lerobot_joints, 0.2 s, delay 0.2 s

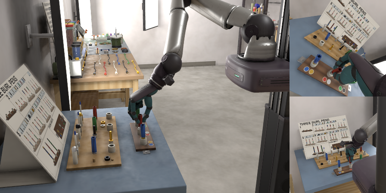R joints 44 70 53 123 35 -46 -74, 497 49 71, 3 2 -100, 100 7 3, 7, tips 15 34 124, 24 56 125, 6 55 124, -10 43 56, -22 42 51. Torso joints 818. Base. Camera 542 1093 514, -6 -95 -32, -100 7 -1
{"j1.pos": 44.2, "j2.pos": 69.7, "j3.pos": 53.3, "j4.pos": 122.6, "j5.pos": 35.3, "j6.pos": -45.5, "j7.pos": -73.8, "grip.pos": 7, "thumb_x.pos": 14.8, "thumb_y.pos": 34.3, "thumb_z.pos": 123.9, "index_x.pos": 24.0, "index_y.pos": 56.2, "index_z.pos": 125.0, "middle_x.pos": 5.8, "middle_y.pos": 55.4, "middle_z.pos": 124.4, "ring_x.pos": -10.0, "ring_y.pos": 42.8, "ring_z.pos": 56.1, "little_x.pos": -22.0, "little_y.pos": 41.9, "little_z.pos": 50.9, "t1.pos": 818.1, "forward.pos": 0.0, "left.pos": 0.0, "turn_left.pos": 0.0}

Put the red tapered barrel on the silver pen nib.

{"j1.pos": 44.1, "j2.pos": 70.0, "j3.pos": 53.1, "j4.pos": 122.6, "j5.pos": 35.1, "j6.pos": -45.6, "j7.pos": -73.7, "grip.pos": 6, "thumb_x.pos": 14.3, "thumb_y.pos": 33.4, "thumb_z.pos": 123.8, "index_x.pos": 23.8, "index_y.pos": 57.2, "index_z.pos": 125.2, "middle_x.pos": 5.6, "middle_y.pos": 56.5, "middle_z.pos": 124.5, "ring_x.pos": -10.2, "ring_y.pos": 42.7, "ring_z.pos": 56.0, "little_x.pos": -21.4, "little_y.pos": 41.5, "little_z.pos": 51.1, "t1.pos": 817.9, "forward.pos": -0.1, "left.pos": 0.0, "turn_left.pos": 0.0}
